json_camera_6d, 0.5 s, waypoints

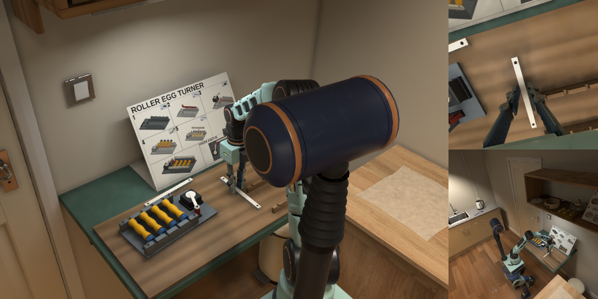R 39 119 1522, 0 81 59, 78 -37 51, 22. Camera 1030, 1 -81 -59
{"arm": {"position": [0.039, 0.119, 1.522], "rotation": [-0.631, -0.458, 0.627, 0.776, -0.368, 0.513], "gripper": 0.022}}

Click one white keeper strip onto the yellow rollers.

{"arm": {"position": [0.040, 0.121, 1.522], "rotation": [-0.630, -0.459, 0.626, 0.776, -0.368, 0.511], "gripper": 0.006}}
